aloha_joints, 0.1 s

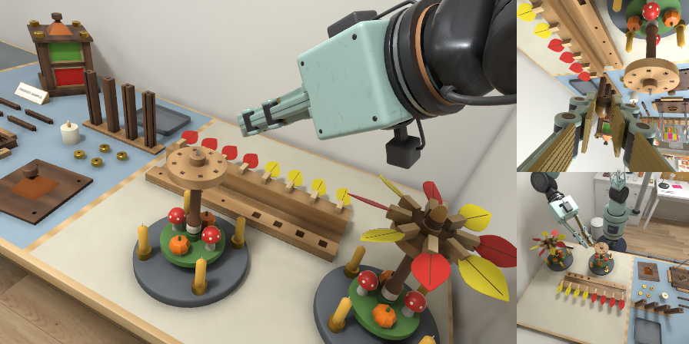R joints 30 22 117 63 62 44, 707 -83 295, 40 68 -61, -88 47 -5, 19. Torso joints 18. Camera 303 -232 512, 77 26 -58, 42 -90 15
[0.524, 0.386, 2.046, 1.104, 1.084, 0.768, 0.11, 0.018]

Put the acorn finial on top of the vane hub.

[0.592, 0.475, 2.214, 1.376, 1.285, 0.431, 0.05, 0.018]
